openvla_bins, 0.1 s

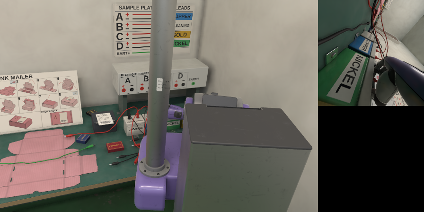R 36 25 1503, -41 -29 87, -90 -2 -44, 0, tips 14 37 104, 20 56 103, 7 32 70, -8 28 64, -17 31 57. Base. Camera 819, 5 -88 -47

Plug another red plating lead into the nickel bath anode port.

128 128 128 128 128 128 0 126 124 131 127 131 131 128 128 128 128 128 128 128 128 128 128 128 128
